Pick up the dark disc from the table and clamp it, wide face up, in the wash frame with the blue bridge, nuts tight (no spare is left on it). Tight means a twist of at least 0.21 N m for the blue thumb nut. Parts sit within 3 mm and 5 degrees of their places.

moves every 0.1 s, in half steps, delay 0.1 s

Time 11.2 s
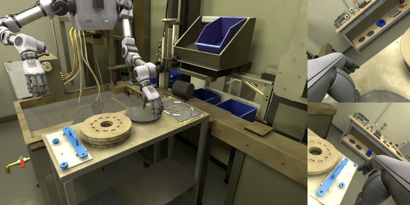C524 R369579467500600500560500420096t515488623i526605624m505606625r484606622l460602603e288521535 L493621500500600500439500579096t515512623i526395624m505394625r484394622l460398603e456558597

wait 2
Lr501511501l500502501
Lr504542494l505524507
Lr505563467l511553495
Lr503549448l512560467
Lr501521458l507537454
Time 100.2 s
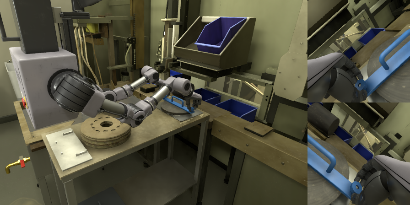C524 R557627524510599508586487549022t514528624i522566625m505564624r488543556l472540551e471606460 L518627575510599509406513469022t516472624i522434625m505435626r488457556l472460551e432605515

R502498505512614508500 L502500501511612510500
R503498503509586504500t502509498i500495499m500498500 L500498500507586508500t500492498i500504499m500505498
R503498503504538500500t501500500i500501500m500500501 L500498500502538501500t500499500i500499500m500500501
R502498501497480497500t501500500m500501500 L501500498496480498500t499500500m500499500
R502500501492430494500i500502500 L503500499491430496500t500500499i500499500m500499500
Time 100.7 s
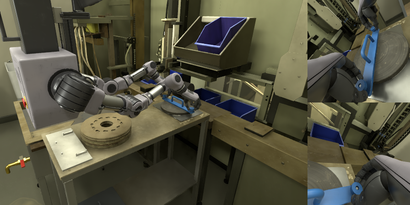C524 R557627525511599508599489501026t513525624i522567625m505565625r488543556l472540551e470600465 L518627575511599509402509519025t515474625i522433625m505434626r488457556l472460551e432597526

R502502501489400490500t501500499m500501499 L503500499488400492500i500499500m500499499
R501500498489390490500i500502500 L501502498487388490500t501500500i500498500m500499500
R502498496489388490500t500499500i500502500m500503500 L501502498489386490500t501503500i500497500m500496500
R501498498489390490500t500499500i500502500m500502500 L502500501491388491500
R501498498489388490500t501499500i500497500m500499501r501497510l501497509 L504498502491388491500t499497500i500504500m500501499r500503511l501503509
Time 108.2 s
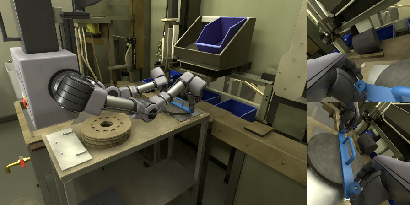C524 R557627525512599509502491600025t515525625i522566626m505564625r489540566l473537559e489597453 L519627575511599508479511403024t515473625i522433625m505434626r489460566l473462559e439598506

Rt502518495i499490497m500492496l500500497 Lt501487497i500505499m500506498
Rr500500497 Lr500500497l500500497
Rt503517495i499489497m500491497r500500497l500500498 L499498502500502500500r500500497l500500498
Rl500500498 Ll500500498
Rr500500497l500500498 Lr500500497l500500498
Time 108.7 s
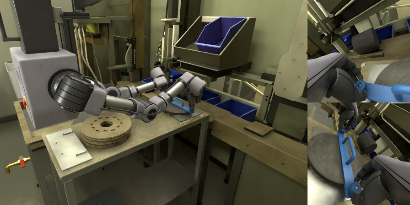C524 R557627525511599509503491600022t514527624i522565625m505563625r489540561l473537555e489597453 L519627575511599508478511403023t515472624i522434625m505434625r489460561l473462555e439599506

R498500499501524503500 L500500500504524502500
R499502502506566507500m500492497r500501497l500501498 L500500500508566506500r500499497l500499498
R497502501511598510500 L497502501511596510500t502486496m500507497l500499498
R497502501514612509500 L499500502511610510500t502484495i500506498m500508496r500499498
R499502502512610508500r500501499l500501498 L499500502512610508500t502483495m500509497r500499499l500499499
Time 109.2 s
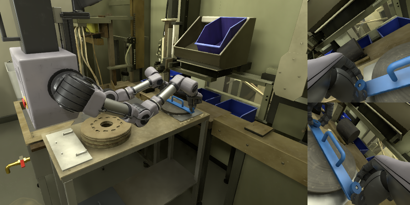C524 R557627525510599508560487579022t514527624i522565626m505563625r488541557l473538553e476606457 L519627575510599508426513434023t516472624i522434625m505434625r488459557l473462552e434605509

R498500504512610508500 L500500500512610508500t501483495r500499499
R500500504512610508500 L500500500512610508500r500499499l500499499
R500500504512610508500 L500500500512610508500l500499499
R500500504508584506500t502509498i500495499m500496499 L500498500508584506500t500491498i500503499m500504498
Rt501500500i500501500m500500501 Lt500499500i500499500m500499500r500500501l500501501
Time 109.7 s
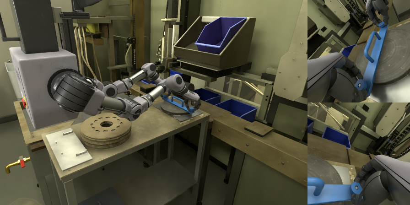C524 R557627525510599509599490497022t513526624i522565626m505562625r488542556l473539551e471599465 L518628575511599510403508522023t516472624i522434625m505434626r488457556l472460551e432597526

R501500503497482497500t501500500m500501500 L503500499495482497500t500501500l500501501
R501502503492430494500i500502500m500501500 L503502499490430493500i500499500m500499500
R499502502489400490500t501501500i500502500m500501499 L501502498488400492500t500500499i500499500m500499500
R501500498489390490500t501500500i500502500 L502502496486388491500i500499500m500498500
R501498498489390490500t500497500i500504500m500504500 L503500499489390490500t500502500i500497500m500497500
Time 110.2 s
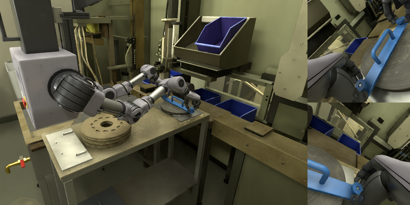C524 R557628525511599508584487553027t514524624i522567626m505565625r488542556l473539551e472606460 L518628575511599508408513464027t516474624i522432625m505432626r488457557l472461552e432605515

R502496501489388490500m500504500 L502498501489388490500m500497500
R500496500489388490500t501505500i499494500m500501500r500498510l500499508 L503500499489388490500t499500500i500502500m500505499r500503509l500502508
R501498498488388492500i499494500 L503500499488388492500t499500500
R501496498494416495500i499493499m500499500 L502500501494414495500m500506500
Ri500497499m500499500r500500502l500500502 L502498501499462497500t500499500i500498501m500501500
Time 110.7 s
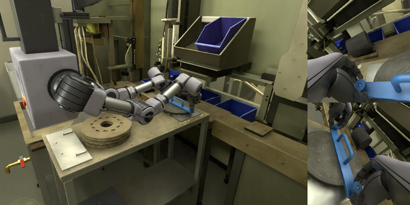C524 R558627525512599508505491600026t515526625i522566626m505567625r489540566l473538559e488598454 L519627576512599508476510403027t515476624i522433625m505434626r489460565l473463559e439599506

R498500499503520503500t500510498i499494498m500496499r500500498l500500499 L498502499503518503500t500493499i500501500m500503499l500499499
R497502501507570508500t501516495i499491497m500493497r500500497l500500497 L496502498507570508500t501486497i500504499m500505497r500500497l500500497
R499502502511600510500t501509497i499493498m500497499r500500497 L496502498511600510500t501485496i500506498m500507497
R499500502513610510500t503510497i499492498r500500497l500500498 L497500501514610509500t500485496i500506499m500508497r500500497l500500498
R501500503512610508500t503512497m500497499r500500497l500500498 L499500502514610509500t500487496m500510496r500500497l500500498
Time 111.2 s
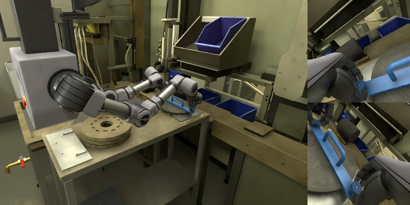C524 R557628525510599508561487579023t513527624i522566626m505565624r489540563l473538556e476606457 L519628575510599508425513435022t516471624i522434625m505434625r489460562l473463557e434606509

R501500503512610508500t503514497i499491498r500500497l500500498 L499500502512608508500t499486496i500507498m500510496l500500498
R500500504512612508500t503515496i499490497m500496498r500500497l500500498 L499498502512610508500r500500497l500500498
R502498505512610508500t503516496i499489497r500501497l500501498 L499498502512610508500i500505498r500499497l500499498
R503498503509582504500t502508498i500495498m500498499r500500499l500500499 L501498503508584506500t500493498i500502499m500505498r500500499l500500499
R503498503502538501500t501500500i500501500m500500501r500500502l500500501 L501498503502540501500t501500500i500500501m500500501r500500502l500500501
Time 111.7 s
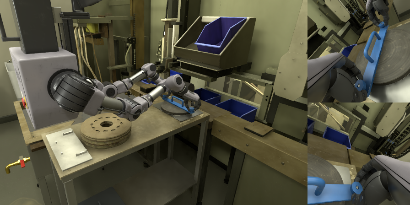C524 R557628525511599509599490497023t512527624i522565625m505564624r488541558l473539553e470600466 L518628575511599509403508522023t516472624i522434624m505434625r489460558l473462554e432597526

R502500501496482498500t501500500m500501500 L501498503495480497500i500499501m500499500
R502500501492430494500t501500500i500502500m500501500 L502500501491430496500t499500500
R501500498489400490500t501500500m500501500 L503502499488400492500i500499500m500499500
R500500496487390490500i500502500m500501500 L501502498487388490500t500501500m500498500
R502498496487390490500t500498499i500503500m500503500 L503500499489388490500i500498500m500498500
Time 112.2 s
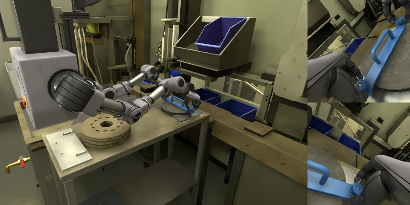C524 R557628525511599508583487553027t514525624i522567625m505566624r489540560l473538554e471606460 L518628575511599507408513463027t516474624i522432625m505432626r489460561l473462555e432606515

R502498501489388490500t500498500m500502500 L503498499491390491500i500498499
R501498503489388490500t501504501i500496500m500498501r500500506l500499505 L503500499491390491500t499497500i500503500m500505500r500500505l500500505
R500498500488390492500t501504501 L503500499488390492500t499496500
R501496498494416495500t501505500i500495500m500496501r500500504 L502498501492416494500m500505500r500500504
R501496498498464499500t501499500i500499500m500495500 L502496501499464497500i500501500m500502499
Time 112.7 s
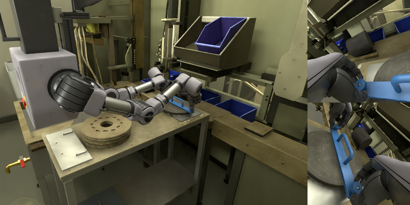C524 R558627525512599508504491600026t515525625i522566626m505565625r489540566l473537559e488598454 L519627575512599508477510403025t515474625i522433625m505434626r489460565l473462560e439599506

R498502499501496503500m500495500 L498500499502496501500t501490498i500503499m500505498r500500499l500500498
Rt500502499i500497499m500499499 Lt502483495i500505498m500508496r500500497
Rt501510498i500495499m500498499r500500499 Lt502482495i499507498m500509496l500500497
Rt501516496i499492498m500495497r500500497l500500498 L499500502t502482495i499508498m500510496r500500497
R498500499t501517496i499491498m500493497 Lr500500497l500500498
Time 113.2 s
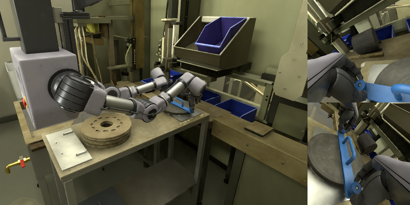C524 R557628525511599509502491600023t515527624i522566626m505563625r489540565l473537559e489597453 L519628575511599508478511403023t515472624i522434625m505434625r489460563l473462557e439599506

Rt501513497i499492498m500494498r500500497l500500497 Ll500500498
Rr500500497 Lr500500497l500500498
R500500500501524503500l500500498 L500500500503524503500
R499500502506568505500r500500497l500500498 L500500500508566506500r500499497l500499498
R499502502510598507500 L497500501510596507500
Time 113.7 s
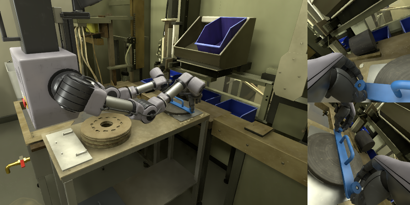C524 R557628525511599508524490597022t514527624i522566626m505563625r489540560l473537555e484602454 L519628575511599508458512410022t516472624i522434625m505435625r489460558l473462554e437602506

R499500502514610509500t502513497r500501497l500501498 L497500501512610508500
R501500503512608508500t503515496i499491497m500492496l500501498 L500500500514610509500r500499499l500499498
R501500503512610508500t503517495i499490497r500501498l500501498 L500500500514612509500
R501500503511610510500t503518495m500492497r500501498l500501498 L500500500511610510500
R501500503512610508500r500501499 L500500500509610509500r500499499l500499499
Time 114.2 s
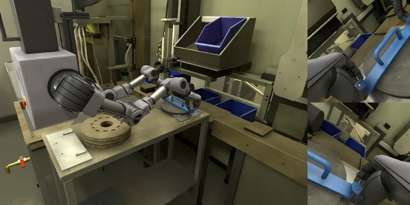C524 R557628525510599509595488530022t514527624i522565626m505563625r488542557l473539552e470604462 L518628575510599509401511488022t517472624i522434625m505435626r488458556l472461551e432603519

R501500503509586504500t501509498i500495499m500496499 L500498500506586505500t500491498i500504499m500505498r500499500
Rt501500500i500501500m500501500r500499501l500499501 Lt501500500i500499500m500500501r500501500l500500501
R501500503496480498500t501500500 L501500498497482497500t500501500m500499500r500501501l500501501
R499502502491428496500t501500500i500501500m500501500 L503502499492430494500i500499500
R499502497488400492500t501500500i500502500 L502502496488398492500t499500500i500499500m500499499
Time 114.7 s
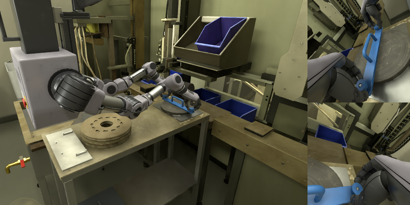C524 R557628525510599508598489517026t514524625i522566626m505565625r488541557l473538552e470602464 L518628576511599509401511503026t517474625i522432625m505434626r488459557l472461552e431601523

R500500496487392490500m500500499 L502502496486390491500i500499500m500499500
R501498498490388489500t500496500i500504500m500503500 L503500499489388490500t500503500i500497500m500496500
R501498503489388490500m500504500 L502498501489388490500m500496500
R502498501489390490500t501506500i500495500m500501501r500499509l500499507 L503500499489390490500t499495499i500504500m500505499r500501509l501502508
R500498500488390492500t501507500m500501500 L504500500490390493500t499494500i500504500m500506500
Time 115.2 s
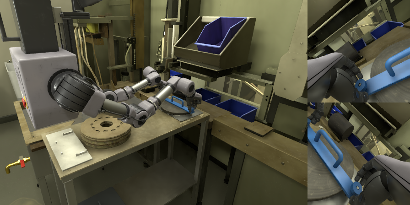C524 R557628525512599507538489592031t514523625i522569626m505568625r489540559l473538554e481604455 L518628575512599507446512417029t516475625i522431625m505431626r488459559l473462554e436604507

R500496500494414495500t501507500i499494500 L502498501494414495500i500505500r500501507
R503496499498462499500t500504499i500497499m500498499 L502496501499462497500t500498499i500501499m500501499
R498500499503520503500t500510497i500494498m500495499r500500499l500501499 L498500499504520502500t501491497i500503499m500504497r500500499l500499499
R497500501507570508500t501516495i499491497m500492498r500500497l500500497 L498500499507570508500t502484495i500506498m500507496r500500497l500500497
R499500502511598510500t501513496m500495498 L497500501511598510500t502483495i499507498m500508497
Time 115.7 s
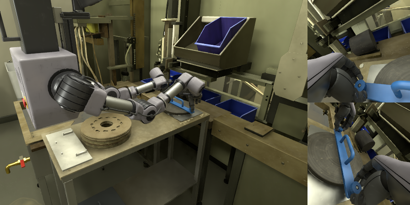C524 R557628525511599508525490596023t514528624i522566626m505565625r489540564l473538558e484602454 L519628575511599508457512410023t515472624i522434625m505434625r489460564l473462558e437602506

R501500503513608510500t503514496i499490497m500495498r500500497l500500498 L499500502514608509500m500509497r500500497l500500498
R501498503514610509500t504515496i499489497m500495498r500500497l500500498 L499498502514610509500t501485496r500500497l500500498
R501498503512612508500t504516496l500500498 L500498500514612509500l500500498
R500498504512610508500r500500497l500500498 L502498501511610510500r500500497l500500498
R500498504512612508500l500501498 L502498501511614510500
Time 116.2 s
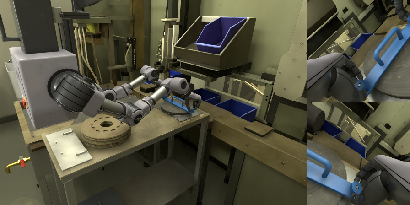C524 R557628525510599509595488530022t514528624i522566626m505564624r489540560l473537554e470605462 L518628575510599510401511489022t516471624i522434624m505434625r489460560l473463555e432603519

R503498503509584504500t502509498i500495498m500498499r500500499l500500499 L500498500506584505500t500492498i500503499m500504498r500500499
R503498503502538501500t501500500i500501500m500500501r500500502l500500501 Lt500499500i500499500m500499500r500500502l500500501
R501498503496480498500t501500500m500501500r500500502 L503498499495480497500t499500500r500500502
R501500503492430494500t501500500m500501500 L503500499492430494500t500500499i500499500m500499500
R501502498489400490500i500501500m500501499 L501502498488400492500t500500499i500499500m500499500
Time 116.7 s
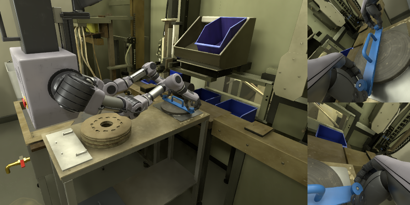C524 R557628525510599509598488517026t513525624i522567626m505566624r489540561l473538555e470603464 L519628576511599509401511503026t515474624i522433625m505433625r489460561l473462555e431601522

R500500496487392490500t500500499i500502500m500501500 L501502498487390490500t501500500i500499500m500498500
R501498498489390490500t500498499i500504500m500503500 L503500499489388490500t500501500i500498500m500498500
R502498501489390490500t500498500m500502500 L503498499489390490500i500498500
R502498501489386490500t502504501i499494500m500498501r500500505l500500505 L503500499488388492500t499501500i500501501m500504500r500500505l500500504
R501498498488390492500t502504501i499494500m500497501 L504498502490390493500i500502501m500505500
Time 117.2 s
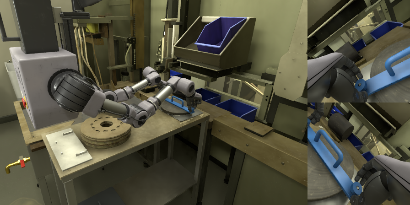C524 R557628525512599508537488592029t514524624i522569626m505568624r489540562l473538556e481604455 L518628575511599507445512417029t516475624i523430625m505432625r489460562l473463556e436604507

R500496500492416494500t501505500i499494499m500497501r500500504 L502498501494414495500t499501501i500503501m500505500r500500504
Rt500500499i500498499m500496500 L502498501499462497500i499505500m500500499
R496500498501496503500m500495500 L498502499502496501500t500501500i499506499m500499499
Rm500495500 Li499507500
Rt501505499i500497499m500499499 Lt500495499i500503499m500502500
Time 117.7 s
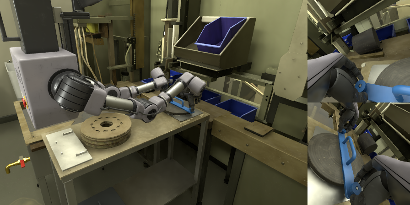C524 R557627525512599509502491600025t515524624i522566625m505563626r489540566l473538560e488598453 L519628576511599509478511403027t515476624i522435626m505433625r489460566l473462559e439598506

R501502498t501512498i500494499m500496498r500500498l500500498 Lt501489498i500505498m500505499r500500498l500500499
Rt501518496i499492498m500493496r500500497 Lt501484496i499507497m500507498r500500497l500500497
Rt501518496i499491498r500500497l500500497 Lt501488497m500505498r500500497
Ri499490497m500491496r500500497 Lr500500497l500500498
Rt502516496r500500497l500500498 Lt501490498r500500497l500500498
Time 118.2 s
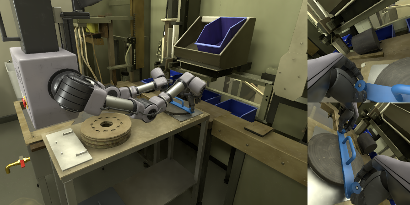C524 R557628525511599509503491600022t515527624i522565626m505563625r489540562l473538557e489597453 L519628576511599509478511403022t515473624i522435625m505435625r489460562l473462556e439598506

R498504499r500500497l500500498 Lr500500497l500500498
Rr500500497l500500498 Lr500499497l500500498
hold
Rm500492497r500501498l500501498 L498500499r500499498l500499498
hold
R498504499499508502500 L498500499500506500500r500499498l500499498
